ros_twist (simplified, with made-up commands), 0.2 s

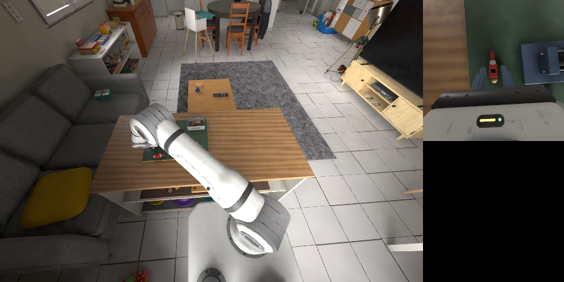R 599 462 789, 49 -1 -87, -2 -100 0, 33. Base. Camera -2 143 1580, 60 -6 -80, -9 -100 0

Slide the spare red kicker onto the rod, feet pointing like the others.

twist: {linear: {x: 0.001, y: 0.001, z: -0.007}, angular: {x: 0.00, y: 0.00, z: 0.00}}
gripper: {position: 0.008}
cmd_vel: {linear: {x: 0.000, y: 0.000}, angular: {z: 0.00}}
